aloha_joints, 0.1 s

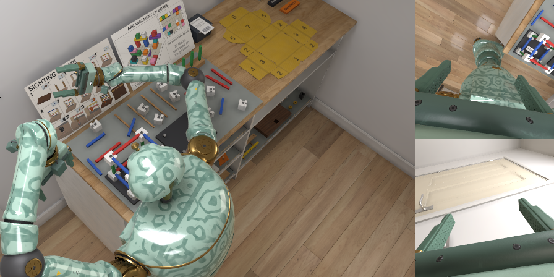R joints 103 61 -97 94 29 34 -42, 592 -203 477, 52 81 27, -18 -21 96, 110. L joints 153 27 -97 88 -94 143 -169, 326 123 556, -1 0 -100, 0 -100 0, 110. Torso joints 378. Base. Camera -213 461 1612, 19 -53 -83, -89 -45 9
[2.668, 0.477, -1.685, 1.537, -1.639, 2.499, -2.941, 1.00, 1.798, 1.073, -1.688, 1.644, 0.506, 0.596, -0.725, 1.00, 0.378, 0.000, 0.000, 0.000]

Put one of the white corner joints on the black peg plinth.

[2.670, 0.477, -1.686, 1.537, -1.639, 2.500, -2.942, 1.00, 1.699, 1.149, -1.682, 1.656, 0.863, 0.325, -0.439, 1.00, 0.378, 0.000, 0.000, 0.000]
